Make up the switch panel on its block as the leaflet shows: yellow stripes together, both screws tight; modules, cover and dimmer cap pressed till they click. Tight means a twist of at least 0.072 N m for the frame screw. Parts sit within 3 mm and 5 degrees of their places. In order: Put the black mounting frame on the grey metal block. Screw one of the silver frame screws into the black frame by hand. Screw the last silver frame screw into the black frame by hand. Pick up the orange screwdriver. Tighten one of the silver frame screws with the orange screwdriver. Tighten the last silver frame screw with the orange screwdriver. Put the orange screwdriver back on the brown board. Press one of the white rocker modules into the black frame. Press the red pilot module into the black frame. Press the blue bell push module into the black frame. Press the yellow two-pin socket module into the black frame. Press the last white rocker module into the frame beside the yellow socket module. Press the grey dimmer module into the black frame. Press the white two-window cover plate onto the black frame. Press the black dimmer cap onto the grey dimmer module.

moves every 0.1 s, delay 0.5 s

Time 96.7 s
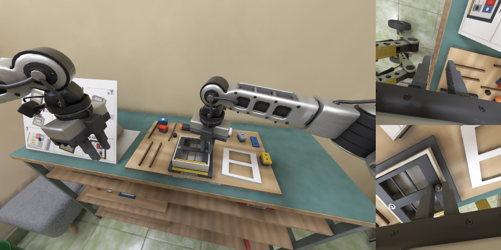C538 R519587324500600500599500485015e583537292 L442570307499600500518500598028e381527272

R500501500500525500500
R500501500500548500500
R500501500500558500500
R500501500500559500500
R500501500500559501500
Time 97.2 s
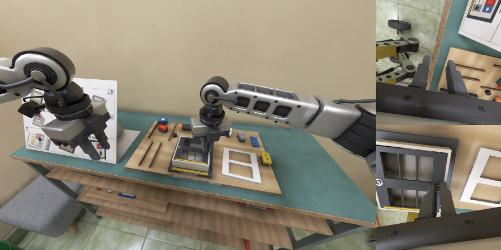C538 R519587324500600500599500514008e583537292 L442570307499600500518500598028e381527272

R500501500500560501500
R500500500500560500500
R500501500500560500500
R500500500500560500500
R500500500500560500500
